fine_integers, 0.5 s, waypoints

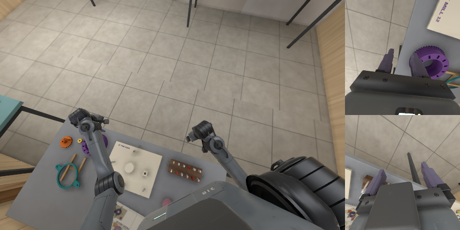R 254 -197 122, 0 0 -100, 0 -100 0, 94. L 552 324 109, 0 -1 -100, -81 58 0, 44. Base. Head -23 71. Camera 209 -21 854, 30 -13 -94, -40 -92 0
25383,-19650,12189,-31409,2,-6,9400,55190,32363,10869,14359,-27927,90,4439,0,0,0,-4072,12348

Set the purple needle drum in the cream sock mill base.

25369,-19644,12167,-31416,0,1,9400,54826,44090,7829,20308,-23938,-68,4439,-5,-4,-4,-4072,12348
